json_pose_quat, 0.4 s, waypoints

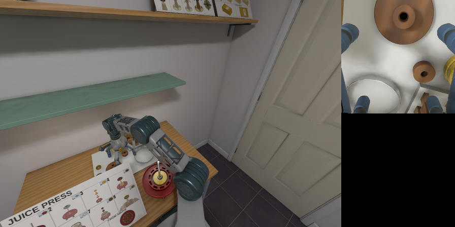R 644 90 89, -4 -1 -100, 88 -48 -3, 146, tips 0 -82 157, 82 0 157, 0 83 157, -82 0 157. Base. Camera 14 114 782, 69 -46 -56, -55 -83 0
{"arm": {"position": [0.644, 0.090, 0.089], "rotation": [0.007, -0.861, -0.509, 0.018], "gripper": 0.146, "thumb": [0.000, -0.082, 0.157], "index": [0.082, 0.000, 0.157], "middle": [0.000, 0.083, 0.157], "ring": [-0.082, 0.000, 0.157]}, "base": [0.000, 0.000, 0.000]}

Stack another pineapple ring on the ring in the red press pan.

{"arm": {"position": [0.733, 0.125, 0.086], "rotation": [0.000, -0.665, -0.746, 0.002], "thumb": [0.000, -0.083, 0.157], "index": [0.083, 0.000, 0.157], "middle": [0.000, 0.082, 0.157], "ring": [-0.083, 0.000, 0.157]}}
